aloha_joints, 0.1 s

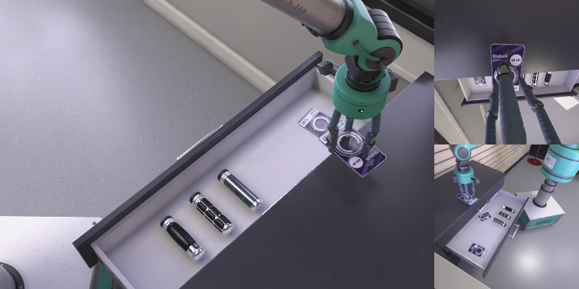R joints -14 54 29 51 0 47 19, 905 221 321, 0 0 -100, -8 -100 0, 62. Torso joints 138. Camera 726 -460 1307, -8 56 -82, 100 5 -7
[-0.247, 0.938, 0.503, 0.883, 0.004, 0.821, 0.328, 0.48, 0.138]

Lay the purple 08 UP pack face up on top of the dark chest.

[-0.195, 0.984, 0.473, 0.838, -0.003, 0.847, 0.282, 0.46, 0.138]
